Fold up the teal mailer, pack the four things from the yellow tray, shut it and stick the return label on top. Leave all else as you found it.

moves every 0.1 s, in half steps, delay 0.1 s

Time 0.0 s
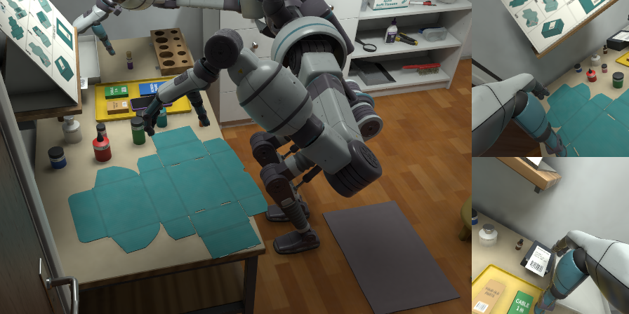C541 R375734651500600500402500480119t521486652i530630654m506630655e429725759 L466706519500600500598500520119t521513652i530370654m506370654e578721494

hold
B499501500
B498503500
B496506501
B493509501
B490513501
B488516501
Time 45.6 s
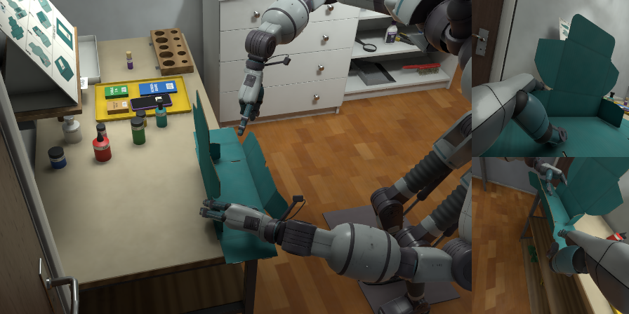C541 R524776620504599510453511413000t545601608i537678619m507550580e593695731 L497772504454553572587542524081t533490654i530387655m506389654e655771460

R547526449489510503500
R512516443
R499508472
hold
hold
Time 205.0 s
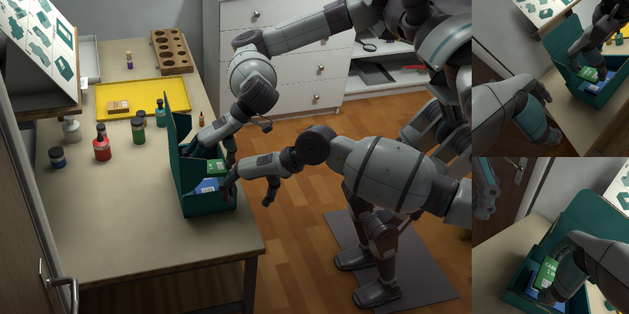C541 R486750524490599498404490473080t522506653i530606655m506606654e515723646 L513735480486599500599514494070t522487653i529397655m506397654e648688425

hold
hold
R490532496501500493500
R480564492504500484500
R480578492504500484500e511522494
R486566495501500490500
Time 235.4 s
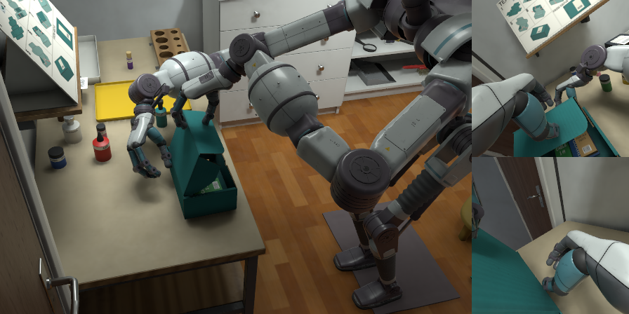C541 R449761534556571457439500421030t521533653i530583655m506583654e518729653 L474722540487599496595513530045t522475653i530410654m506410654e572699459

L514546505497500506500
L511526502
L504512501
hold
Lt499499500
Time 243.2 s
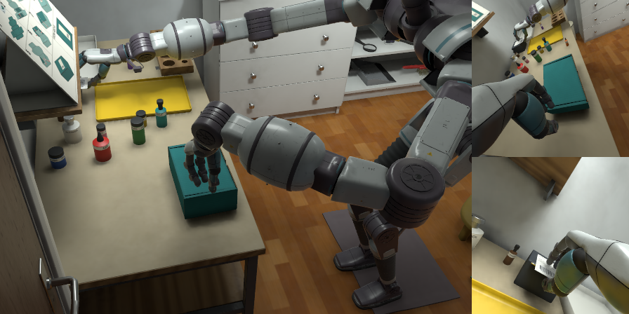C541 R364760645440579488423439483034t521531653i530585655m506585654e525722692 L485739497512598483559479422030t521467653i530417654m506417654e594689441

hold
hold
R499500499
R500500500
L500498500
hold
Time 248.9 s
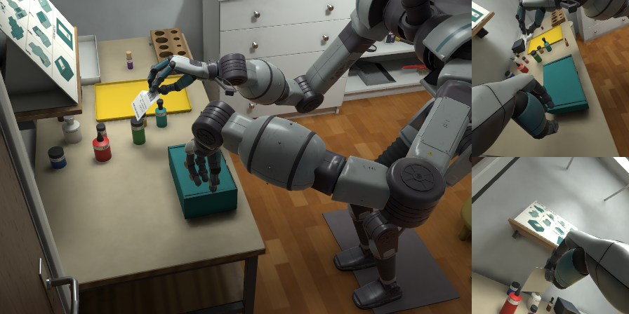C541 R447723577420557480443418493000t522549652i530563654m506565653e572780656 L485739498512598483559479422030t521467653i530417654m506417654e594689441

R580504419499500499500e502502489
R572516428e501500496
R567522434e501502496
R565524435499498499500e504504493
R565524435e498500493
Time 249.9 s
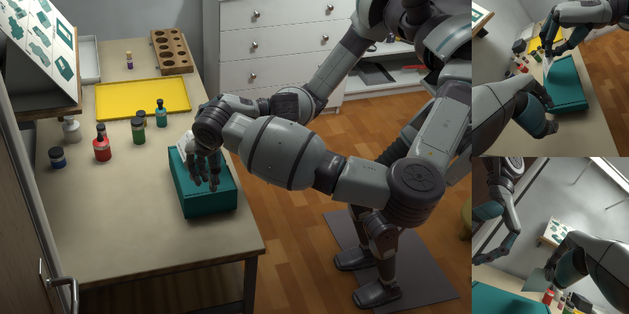C541 R483732541421557478442418495000t522550652i530563654m506565653e572781650 L485739498512598483559479422030t521467653i530417654m506417654e594689441

Rt502508498i499492497m500497499
R499500501t501505499i499494498m500498500
hold
Rm500498499
R496506499494504497500e496498499
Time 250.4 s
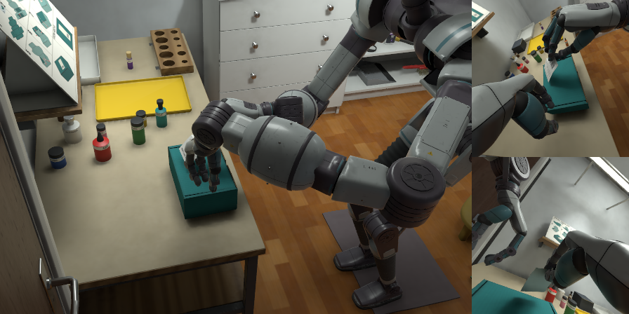C541 R483733540421557478442419495000t521549652i529563655m506566654e572781650 L485739498512598483559479422030t521467653i530417654m506417654e594689441

R484518499484510494500e488496495
R477526498478514491500e484492491 L492502514
R473528497474516490500t502507498i500493497e481492488 L476504541
R484528499480512492500e490494493 L464506559
R506534505490506496500t502508497i500492497m500497499e510504507 L460508567
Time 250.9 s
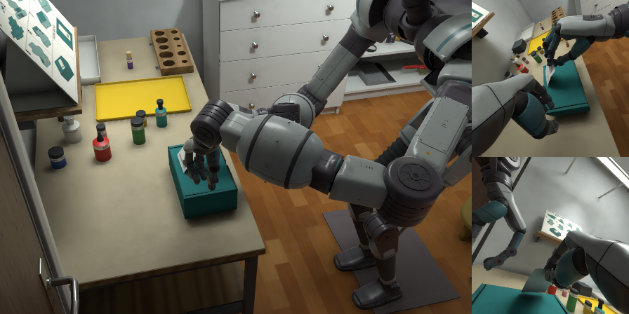C541 R480737540422559477438422512000t521549653i529563655m506566654e569780648 L484739501512598484559480422030t521467653i530417654m506417654e591690443

R520536508t502507498i500493498m500498499e523510516 L463506567500498500500
R526538507t502506498e526512519 L464504565
R523538508e523512519 L466510564
R520542508i499494497e525510517 L467518562
R514534505e520508513 L474530561
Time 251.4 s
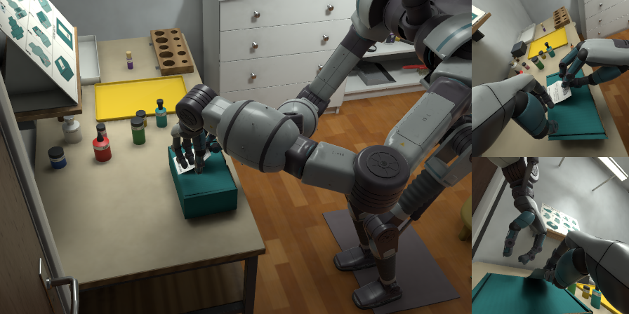C541 R483746541423559476437424517000t522549652i530563655m506565654e574782652 L474741518513598484559479422030t521467653i530417654m506417654e578691453

L480536557
L489542541
R499502499t502507498i500492497m500497499 L497540519
Rt502508498i500491497 L500538500
Rt502509497 L501536496
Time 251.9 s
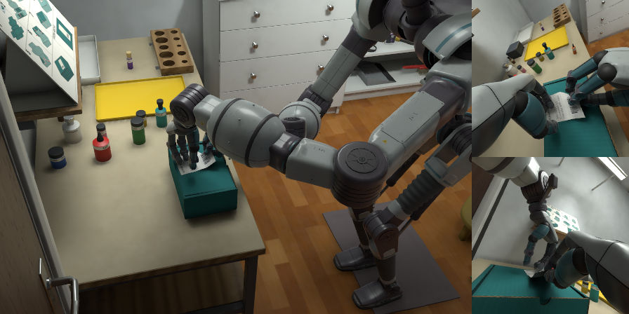C541 R485751542423559476437424517000t521550652i530563654m506566654e577783653 L469750530513598483559479422030t521467653i530417654m506417654e571695460

Ri499489496 L501530496
hold
L501524493i500495502
Li500493503m499497502
hold
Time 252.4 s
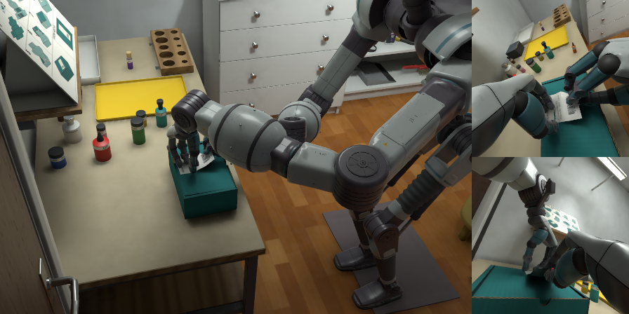C541 R485750542422558476437424517000t522551652i530564655m506565654e577783653 L469753531512598485560481422027t521467653i530421653m506419653e572698460

Rt500504499i499494498m500499499 Li500491503m499496502
Rt500499500i500499500m500499500
Ri500501500m500501500 Li500490502
Rm500501500 Li500489502m500496501
Rt500498500i500500499m500502500 Li500488502m500496502
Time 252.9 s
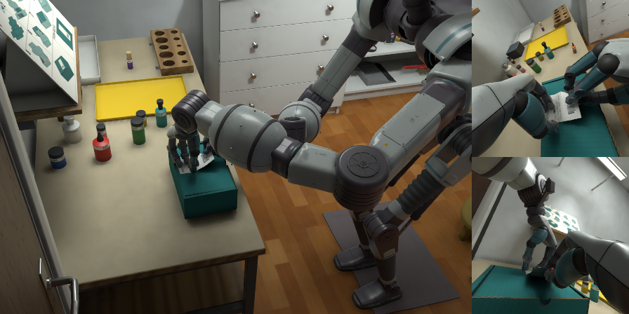C541 R486750542422558476437424517000t522551652i531567656m506565654e577783653 L469753531511598485560481422028t521467653i530421654m505418654e572698460

Rt500497500i500500499m500502500 Li500487502
Rt499492501i500505500m500506500 Li500487503m500496502
Rt499486502i500511499m500511500 Li500486503
Rt499483502i499512498m500509500 Lm500495503
Ri499506499m500505501 Li500485503
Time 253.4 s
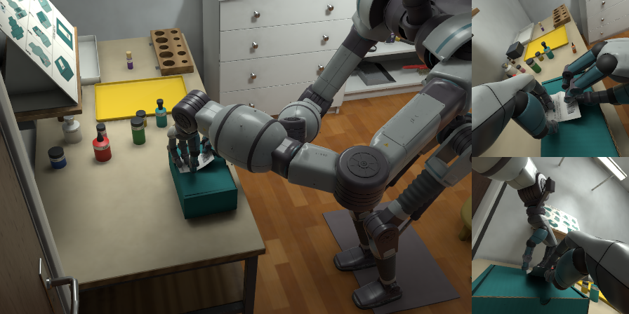C541 R486751542423559476437424517010t522544652i531574655m506574654e577783653 L469753530511598485559481422029t521467653i530420654m506417654e572698459

Rt500497500i499501500
Rt500503500i500498501 Li500485502
Rt500505500 Li500484502
hold
hold
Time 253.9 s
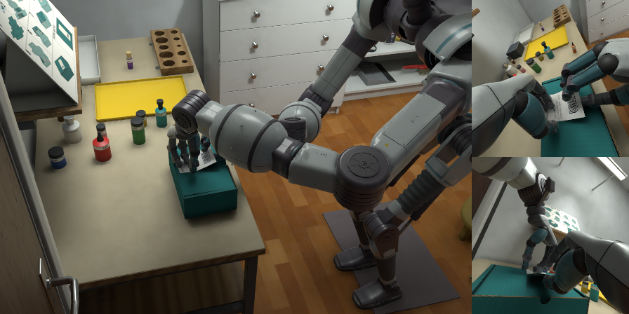C541 R486750542423559476437424517018t522539653i530577655m505577655e577783653 L469753530511598485559481422030t521467653i530418654m506416654e572698459

Li499484502
Lm500497502
hold
Li500484502
Li500484503
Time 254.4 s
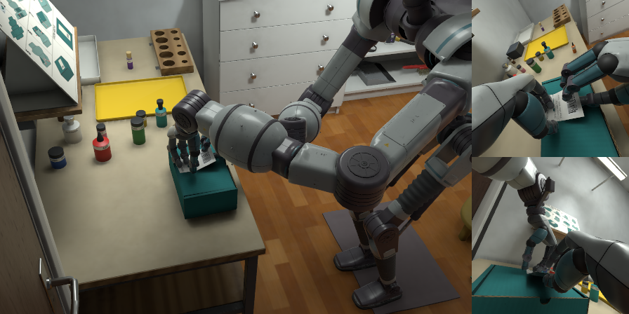C541 R486750542423559476437424517017t522540653i530576655m505577655e577783653 L469753530511598485559481422030t521467653i530417654m506416655e572698459

hold
R493506499
hold
Li500484502
R494504500
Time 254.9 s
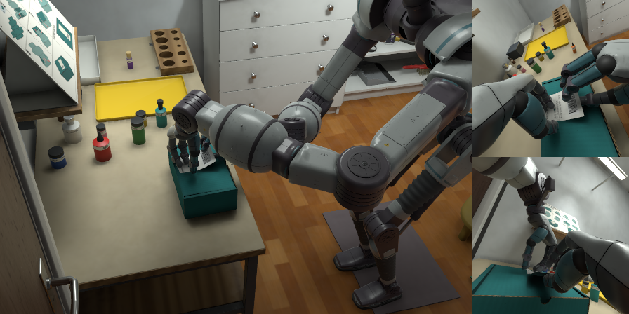C541 R485751542423559476437424517017t522540653i530576655m505577655e577783653 L469753530511598485559481422030t521467653i530417655m506416655e572698459

Li500483502
Lm500498501
R500500500
R504496501 L501526499
R507496501
R509498502 L500524500i501483502
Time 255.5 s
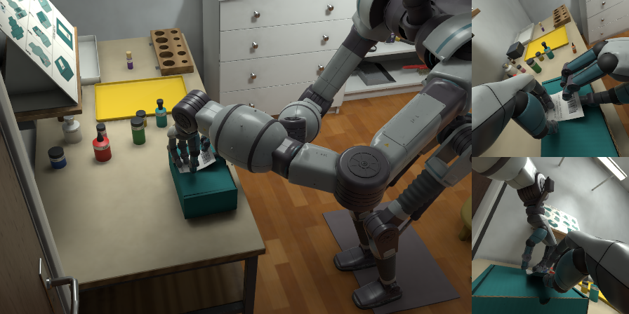C541 R486750542423559476437424517017t522540653i530576655m505577655e577783654 L469753530511598485559481422031t521467653i530417655m506416655e572698459

R506502503 L507524501
R503502503 L516524504m500499501
R501502501 L520524505
R503500500 L523526508
R504500501 L519526506i502488501m500501499
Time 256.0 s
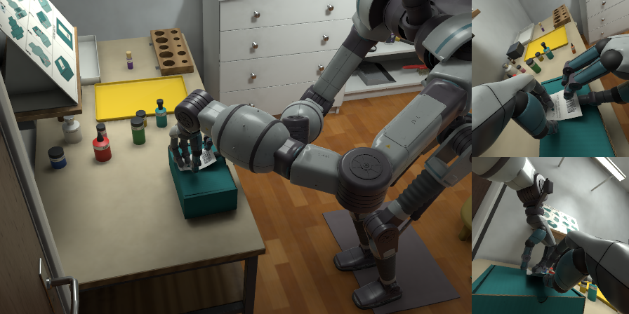C541 R488750543423559476437424517017t522540653i530576655m505577655e578783654 L472752530511598485560482422033t521467653i529413655m506415656e574698458

R509502502 Li502490501
R510502504 Li502492501m500502499
R512500505e503500506 Li503494502
R514500505e502500507 Li503495502
R514500505 Li503496502
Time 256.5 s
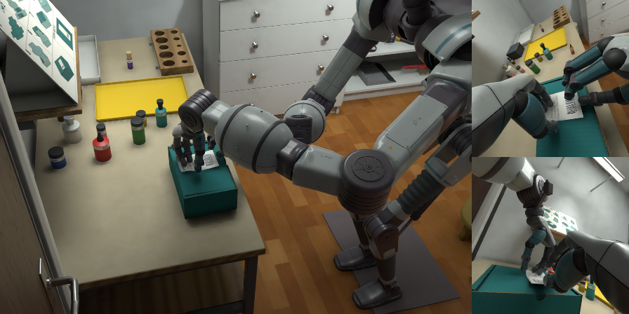C541 R491749544423559476437424517017t522540653i530576655m505577655e580784655 L473752531511598486560482422033t521468653i529411655m506417655e575698457

R510502504 Li503496501
Li503497501
Li502498501
Li502498501
Li502499501
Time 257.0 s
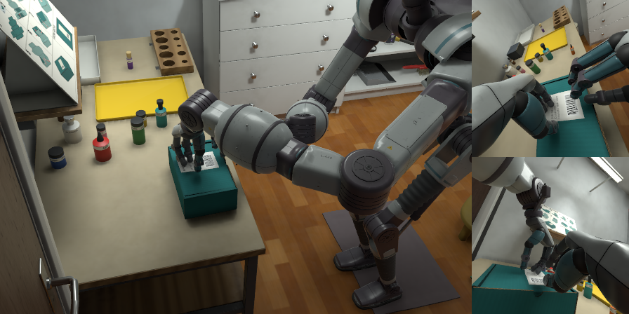C541 R493749545423559476437424517017t522540653i530576655m505577655e581784656 L473752531511598486561482422032t521468653i530413655m506417655e574698457

hold
R500500497 Li501499501
Li501499501
R501500499 Li501500500
hold
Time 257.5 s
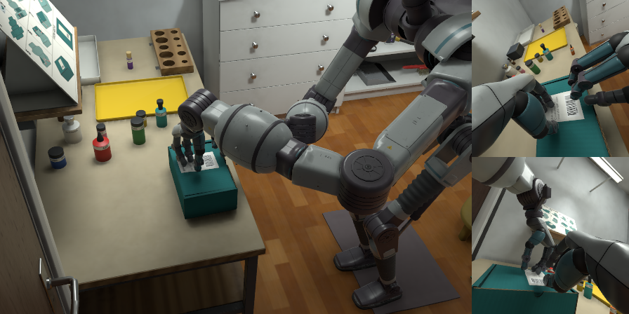C541 R493749544423559476437424517017t522540653i530576655m505577655e581784656 L473752532511598486560482422032t521468653i530415655m506417655e574698457

R499502499 Li501500500
Li501501500
R506502500
R524506506506496500500
R543514510511492500500 Li500501501
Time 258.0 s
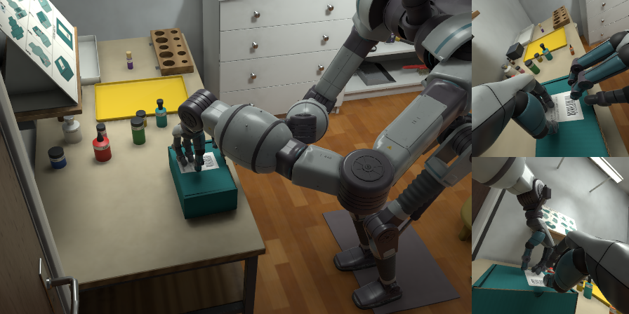C541 R494749545423559476437424517017t522540653i530576655m505577655e581784656 L473753532511598486560482422031t521468653i531416654m506417655e574698458

R547526511518486501500e508496551
R544540508524482500500e498490561
R536550506528480502500e493486564
R526558502527480500500e492486556
R510558498521484501500e492488544
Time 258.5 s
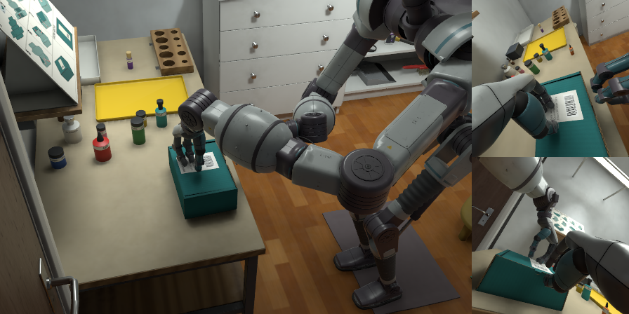C541 R506756547425562477437422495017t522540653i530576655m505577655e583783668 L473753532511598486560482422030t521468653i530417655m506417655e574698458

R497550494514488499500e491490527 Le497496500
R484528494e489492509
R481510494e489494500
R487502496 Li500499500
R494502497
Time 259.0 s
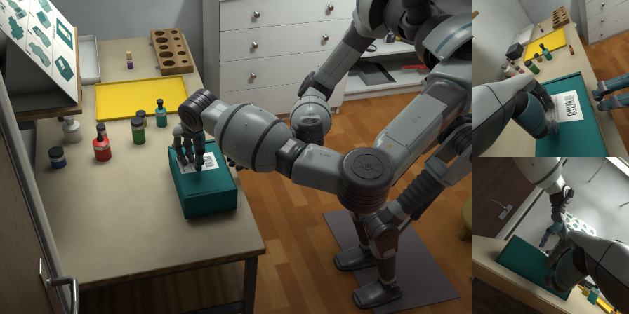C541 R505766546427564478439423481017t522540653i530576655m505577655e581781674 L473753532511598486560482422030t521468653i530417655m506417655e574697457

hold
Li500499501
L510522495
L525522499
L538522503
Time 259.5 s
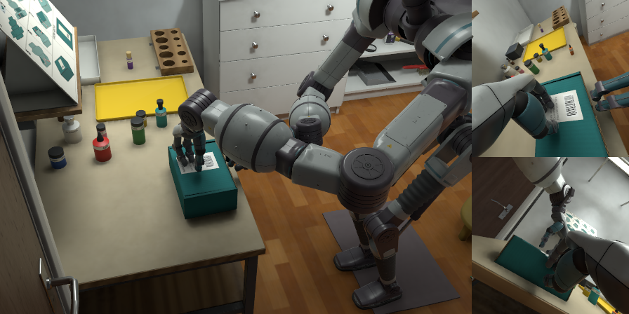C541 R505766546427564478438424481017t522540653i530576655m505577655e580781674 L473753532511598486560482422030t521468653i530417654m506417655e574697457

L544520505i500497501
L544518511i500496501m500499500
L544518511i501495501
L543516510i501494501
L543516510i501493502m500498501
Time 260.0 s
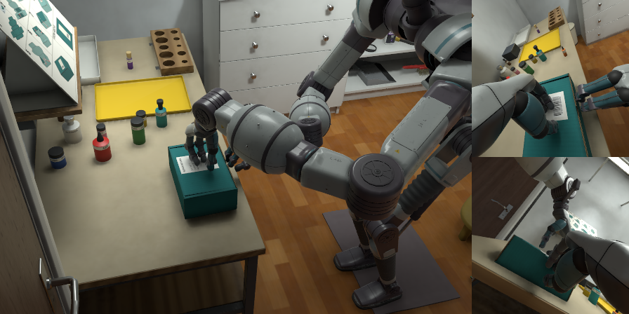C541 R505766546427564478438424481017t522540653i530576655m505577655e580781674 L483753534511598485560481422028t521468653i529420654m506418654e579698453

L537514510i501492502
L523514505m500498501e505496494
Li501492502
hold
hold
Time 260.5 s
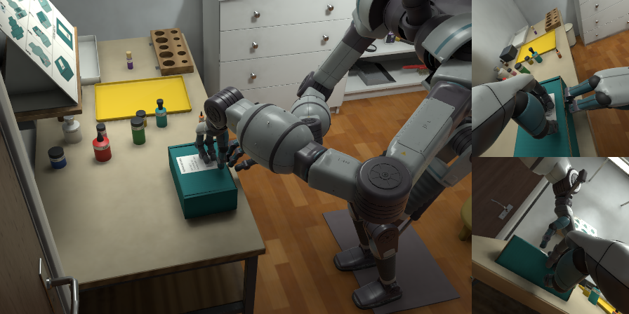C541 R505766546427564478438424481017t522540653i530576655m505577655e580781674 L489753536511598484560481422030t521468653i530418654m506416654e582697451

L503494500i501492502
L501472499497502497500
L497444500
L497430500i500504499m500501500
L497452500i499506499
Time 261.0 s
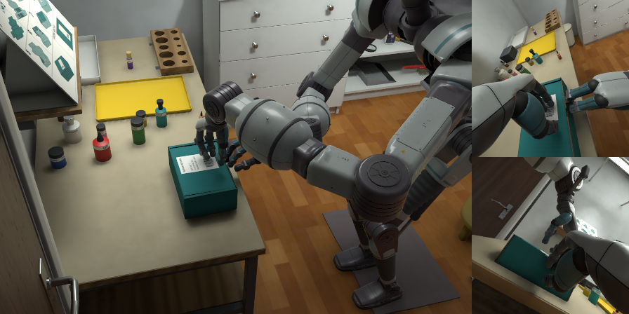C541 R504766546427565478438424481017t522540653i530576655m505577655e580781674 L489746536512598483559479422034t521467653i530411656m506416655e581693451

L500484500i499505499
hold
Li500501499
hold
L500500500
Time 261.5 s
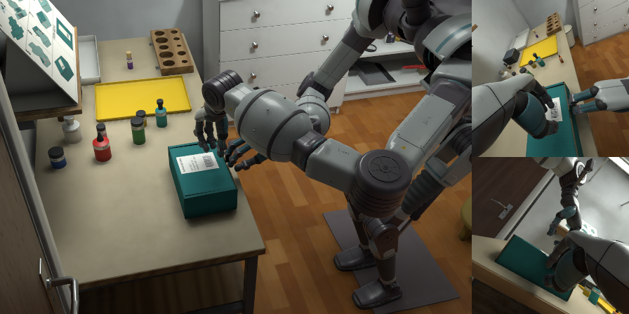C541 R505766546427565478438424481017t522540653i530576655m505577655e580781674 L489741536513598483559479422031t521468653i530417655m506417655e580692451

R501500501
R503500503
hold
hold
hold
R511482521t500496500i500504500m500504500 L511476467t500503500i500496500m500496500e525484479
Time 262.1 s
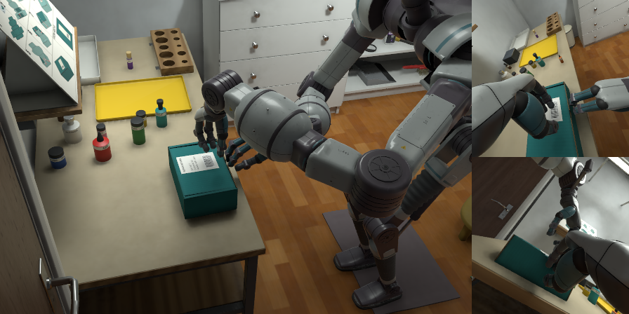C541 R505766546427565478438424481017t522540653i530576655m505577655e580781674 L489741536512598483559479422031t521468653i530417654m506417655e580692451

R517460546t500492500i500507500m500507500 L523452431t500507500i500493500m500493500e545470463
R512444563t500489500i500510500m500510500 L532442410t500509500i500491500m500491500e562470454
R501442569t500489500i500511500m500511500 L539456408e565480456
R486440574t500490500i500510500m500510500 L538470402e569484458
R478438577i500507500 L537478401e573486459
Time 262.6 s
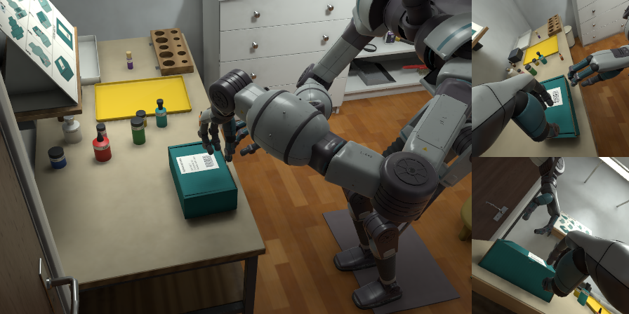C541 R507754560427564477438424481040t521528653i530588655m505588655e579775689 L496731517512598483559480422048t521476653i530408654m506407655e596686440

R476436579 L538480399e572486463
R480438574 L539482405e567488469
R486460547 L526488439
L509496478
R496502502
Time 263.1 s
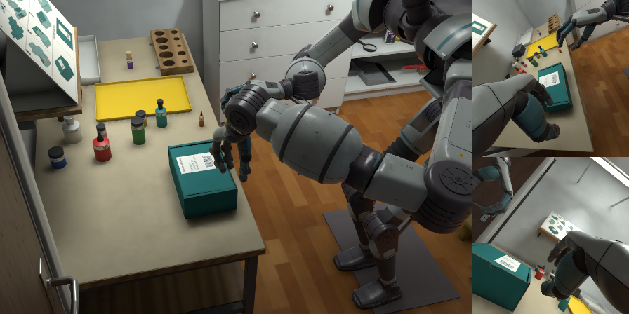C541 R503741576427565477438424481050t521523653i530593655m505593655e575767702 L504726496512598484559480422049t521477653i530407654m506407655e609684433

hold
hold
R503500500
L501498501
hold
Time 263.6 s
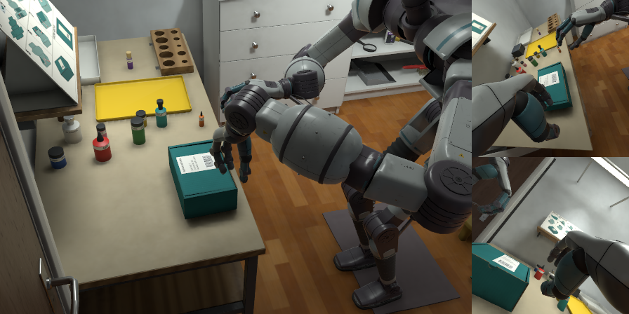C541 R502741577427565478438424481050t521523653i530593655m505593655e575767702 L504726496512598483559479422049t521477653i530407654m506407655e609684433

R500500500
hold
hold
hold
hold
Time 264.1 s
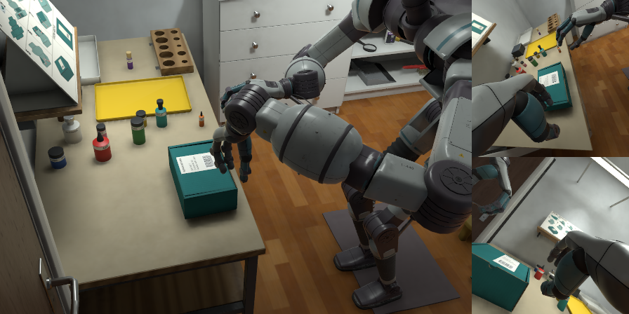C541 R502741577427565478438424481050t521523653i530593655m505593655e575767702 L504726496512598483559479422049t521477653i530407654m506407655e608684433

hold
hold
hold
hold
hold
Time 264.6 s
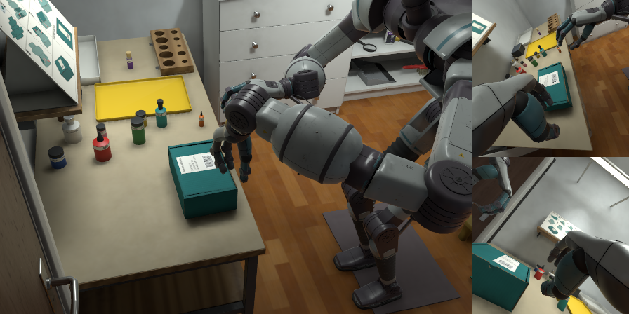C541 R502741577427565478438424481050t521523653i530593655m505593655e575767702 L504726496512598483559479422049t521477653i530407654m506407655e608684433

done
